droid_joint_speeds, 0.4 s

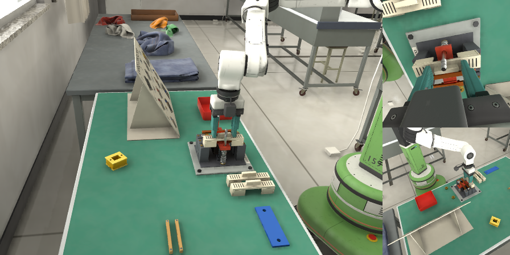R joints 50 87 -118 102 81 -64 -14, 844 -83 114, 0 0 -100, 93 -36 0, 54. Torso joints 528. Base. Camera 1409 638 639, -46 -74 -49, -86 50 4

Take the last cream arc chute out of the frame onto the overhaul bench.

[0.00, 0.00, 0.00, 0.00, 0.01, 0.00, 0.00, 0.85, 0.000, 0.000, 0.000, 0.000]
